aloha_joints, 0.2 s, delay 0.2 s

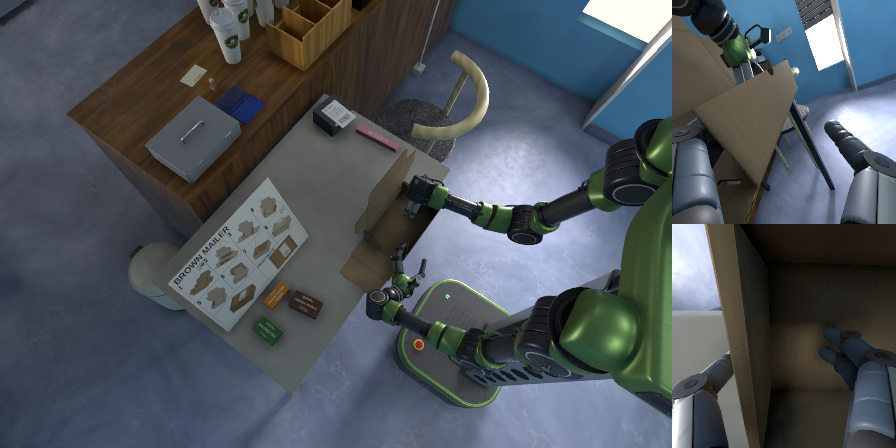R joints -17 6 93 -40 -105 -87, 485 -167 799, -1 1 -100, -9 100 1, 79, tips 0 -48 146, 12 50 147, -12 46 146. L joints 3 -3 71 62 -104 -56, 389 4 797, 23 -97 0, -83 -19 -52, 92, tips 0 54 145, 12 -55 146, -12 -54 147. Torso joints 634. Base. Camera 389 567 2170, 19 -34 -92, -82 -57 4
[0.047, -0.056, 1.235, 1.073, -1.816, -0.970, 0.73, 0.000, 0.054, 0.145, 0.012, -0.055, 0.146, -0.012, -0.054, 0.147, -0.292, 0.104, 1.623, -0.691, -1.832, -1.518, 0.63, 0.000, -0.048, 0.146, 0.012, 0.050, 0.147, -0.012, 0.046, 0.146, 0.634, 0.000, 0.000, 0.000]

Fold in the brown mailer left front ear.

[0.072, -0.050, 1.225, 1.073, -1.807, -1.010, 0.72, 0.000, 0.055, 0.145, 0.012, -0.052, 0.147, -0.012, -0.055, 0.147, -0.313, 0.114, 1.569, -0.722, -1.829, -1.486, 0.66, 0.000, -0.048, 0.146, 0.012, 0.051, 0.147, -0.012, 0.053, 0.148, 0.633, 0.000, 0.000, 0.000]
